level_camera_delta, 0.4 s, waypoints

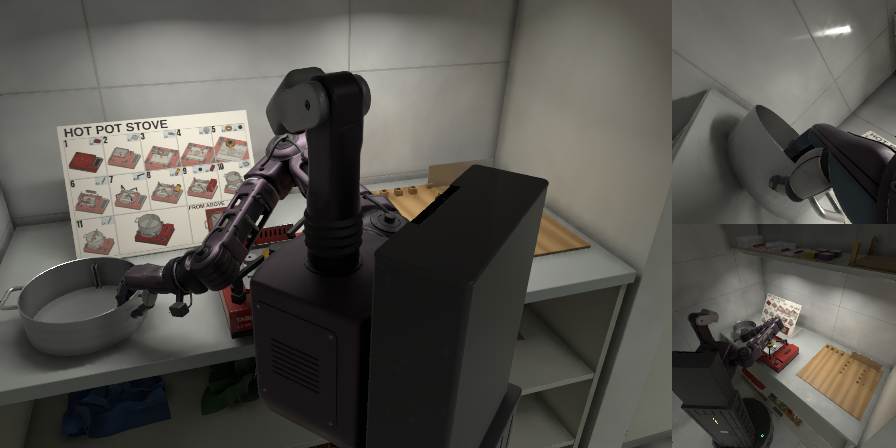R -360 594 789, -45 88 12, -86 -47 22, 4, tips 13 30 104, 18 47 105, 3 44 105, -10 44 102, -23 55 92. Base. Camera 643, 0 47 88, 100 -1 0

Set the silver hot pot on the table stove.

R500500500500500500497t503525488i499488495m501492496r500498499l500498500 B500500500
